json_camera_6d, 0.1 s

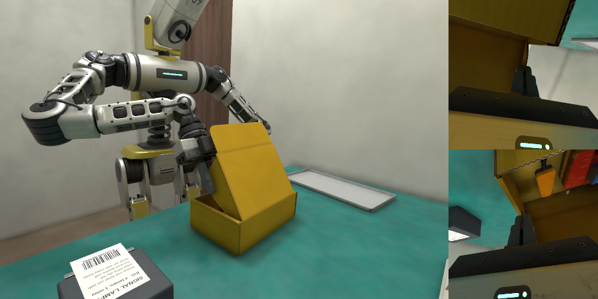R -27 88 539, 36 91 -19, 74 -15 66, 3. L 128 55 698, 71 37 -60, 67 -11 73, 3. Base. Camera 1129, 3 -98 -22
{"right": {"position": [-0.027, 0.088, 0.539], "rotation": [-0.573, 0.378, 0.727, 0.735, -0.154, 0.660], "gripper": 0.003}, "left": {"position": [0.128, 0.055, 0.698], "rotation": [-0.206, 0.922, 0.328, 0.674, -0.109, 0.730], "gripper": 0.003}, "base": [0.000, 0.000, 0.000]}

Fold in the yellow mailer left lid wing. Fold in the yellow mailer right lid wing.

{"right": {"position": [-0.032, 0.098, 0.545], "rotation": [-0.542, 0.474, 0.694, 0.727, -0.150, 0.670], "gripper": 0.005}, "left": {"position": [0.124, 0.068, 0.706], "rotation": [-0.113, 0.956, 0.272, 0.683, -0.124, 0.720], "gripper": 0.005}, "base": [0.000, 0.000, 0.000]}
